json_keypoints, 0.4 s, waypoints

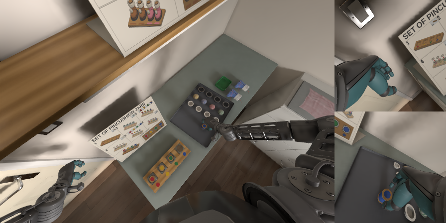R 314 -354 55, 0 0 -100, 99 10 0, 30, tips 15 16 125, 15 77 125, 6 44 75, -10 40 66. L 296 429 209, 0 2 -100, -96 -28 -1, 29, tips 15 -25 124, 24 -69 125, 6 -69 126, -10 -40 66. Base. Head -19 69. Camera 213 -18 871, 34 -12 -93, -33 -94 0
{"right": {"points": [313.3, -353.9, 174.6, 288.9, -356.8, 54.6, 338.5, -351.7, 54.7], "thumb": [15.0, 15.6, 124.7], "index": [15.2, 77.4, 125.2], "middle": [6.0, 43.5, 74.5], "ring": [-10.1, 40.5, 65.7]}, "left": {"points": [295.6, 426.1, 328.8, 272.4, 421.7, 208.6, 319.4, 435.4, 209.0], "thumb": [14.7, -25.0, 124.3], "index": [23.6, -68.8, 125.2], "middle": [6.3, -69.2, 125.7], "ring": [-10.2, -40.4, 65.7]}, "base": [0.0, 0.0, 0.000], "head": [-0.335, 1.199]}

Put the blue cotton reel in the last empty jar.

{"right": {"points": [313.3, -353.4, 163.5, 288.7, -356.4, 43.4, 338.5, -351.2, 43.6], "thumb": [15.1, 15.8, 125.2], "index": [15.2, 77.7, 124.9], "middle": [6.0, 42.9, 74.0], "ring": [-10.2, 40.5, 65.2]}, "left": {"points": [295.5, 426.1, 328.8, 272.2, 421.6, 208.6, 319.6, 435.4, 209.0], "thumb": [14.6, -24.8, 124.4], "index": [23.4, -69.2, 125.9], "middle": [6.3, -69.4, 125.8], "ring": [-10.2, -40.4, 65.8]}, "base": [0.1, -0.1, 0.000], "head": [-0.334, 1.199]}
